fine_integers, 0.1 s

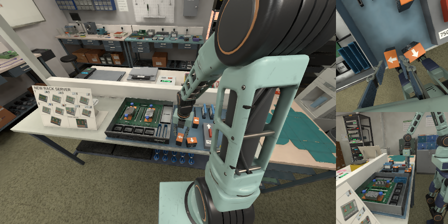R 367 50 107, 0 0 -100, -33 -95 0, 44. Base. Head -1 47. Camera 0 134 698, 68 -1 -73, -2 -100 0
36730,4963,10747,30962,-5184,-22,4431,0,0,0,-182,8200

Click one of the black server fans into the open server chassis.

36725,4965,10450,30960,-5195,-23,4432,-1,-1,0,-180,8203
